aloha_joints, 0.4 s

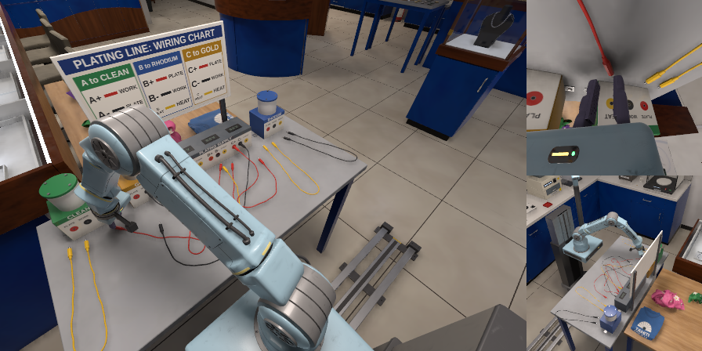R joints -15 51 9 92 -14 26 -15, 631 232 51, 22 16 -96, -57 82 0, 22. Torso joints 546. Base. Camera 0 132 714, 52 -45 -72, -65 -76 0
[-0.259, 0.883, 0.163, 1.605, -0.247, 0.459, -0.266, 0.30, 0.546, 0.000, 0.000, 0.000]

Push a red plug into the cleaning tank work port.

[-0.258, 0.940, 0.165, 1.576, -0.250, 0.429, -0.272, 0.30, 0.546, 0.000, 0.000, 0.000]
